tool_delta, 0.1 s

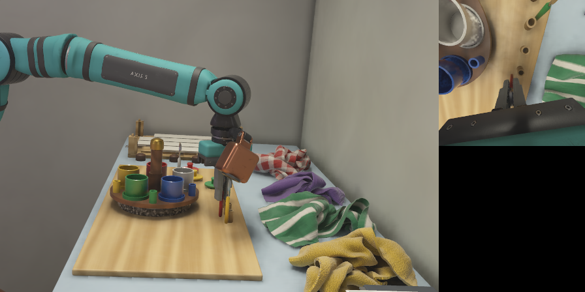R 31 362 1122, 0 100 0, 90 0 43, 7. Camera 428, 1 22 98, 100 -7 0

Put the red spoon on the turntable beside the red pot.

R500500494500500500493
